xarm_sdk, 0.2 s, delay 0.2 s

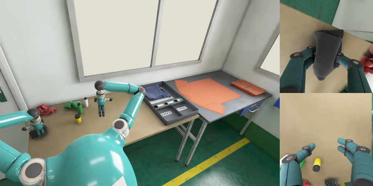R 370 -241 952, -1 0 -100, -89 46 1, 59, tips 0 -39 145, 12 37 147, -12 38 147. L 559 173 825, 32 3 -95, 94 9 32, 22, tips 0 19 145, 12 -20 146, -12 -19 146. Base. Camera -448 132 1727, 62 -56 -55, -63 -77 8
right.set_servo_cartesian([370.4, -241.3, 952.1, 179.6, 0.0, -117.7])
right.set_gripper_position(400)
right.move_thumb(0.0, -38.7, 145.2)
right.move_index(11.5, 37.5, 146.9)
right.move_middle(-11.5, 38.1, 146.9)
left.set_servo_cartesian([559.3, 173.0, 825.3, 161.4, -0.1, 95.7])
left.set_gripper_position(147)
left.move_thumb(0.0, 19.1, 144.6)
left.move_index(11.5, -20.3, 146.2)
left.move_middle(-11.5, -19.5, 146.1)
base.move(0.0, 0.0, 0.0)

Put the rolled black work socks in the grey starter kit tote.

right.set_servo_cartesian([370.4, -241.2, 952.2, 179.6, 0.0, -117.7])
right.set_gripper_position(404)
right.move_thumb(0.0, -39.0, 145.3)
right.move_index(11.5, 37.8, 146.9)
right.move_middle(-11.5, 38.4, 146.9)
left.set_servo_cartesian([560.1, 173.3, 828.6, 162.0, -0.5, 95.7])
left.set_gripper_position(128)
left.move_thumb(0.0, 17.9, 145.6)
left.move_index(11.5, -19.0, 147.1)
left.move_middle(-11.5, -18.6, 147.1)
base.move(0.1, 0.0, 0.0)
